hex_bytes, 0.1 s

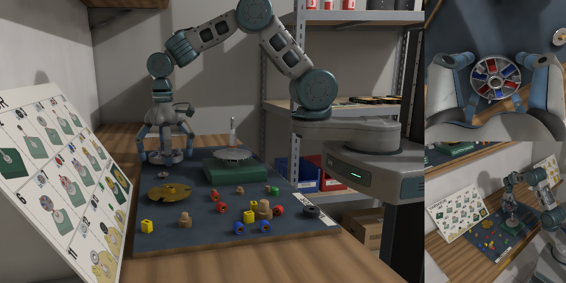R -145 258 910, 0 100 0, -97 0 -25, 116, tips 0 -68 158, 67 0 157, 0 67 157, -67 0 157. Base. Camera 1154, -1 24 97, 100 2 0

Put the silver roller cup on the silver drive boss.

8008008008008008005528008228007DF8008018007DF801827800801800800800
